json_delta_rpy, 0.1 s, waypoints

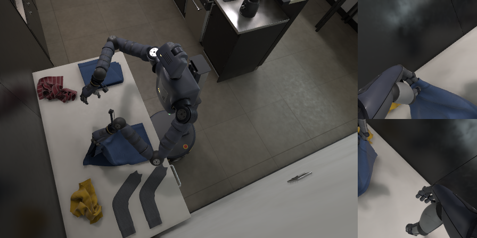R 538 -185 974, 0 0 -100, 99 15 0, 69, tips 15 4 125, 21 89 125, 4 89 126, -13 90 122, -28 92 108. L 586 88 952, 27 -1 -96, -96 3 -27, 0, tips 15 -51 120, 23 -59 126, 4 -57 125, -13 -52 122, -28 -53 109. Base. Camera 444 632 2252, -27 -33 -90, -90 42 11

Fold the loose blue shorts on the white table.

{"right": {"position": {"x": 0.0, "y": 0.1, "z": 0.0}, "thumb": {"thumb_x": 0.0, "thumb_y": 0.6, "thumb_z": 0.0}, "index": {"index_x": 0.0, "index_y": -0.4, "index_z": 0.0}, "middle": {"middle_x": 0.0, "middle_y": -0.3, "middle_z": 0.0}, "ring": {"ring_x": 0.0, "ring_y": -0.1, "ring_z": 0.0}, "little": {"little_x": 0.1, "little_y": 0.2, "little_z": 0.2}}, "left": {"position": {"x": -5.3, "y": -0.5, "z": 3.4}, "rotation": {"roll": 0.2, "pitch": -1.3, "yaw": 0.0}, "thumb": {"thumb_x": 5.4, "thumb_y": -27.3, "thumb_z": -18.0}, "index": {"index_x": -3.4, "index_y": 24.2, "index_z": -11.8}, "middle": {"middle_x": 0.4, "middle_y": 11.8, "middle_z": -5.9}, "ring": {"ring_x": 0.0, "ring_y": 0.2, "ring_z": -0.1}, "little": {"little_x": 0.0, "little_y": 0.1, "little_z": 0.0}}}
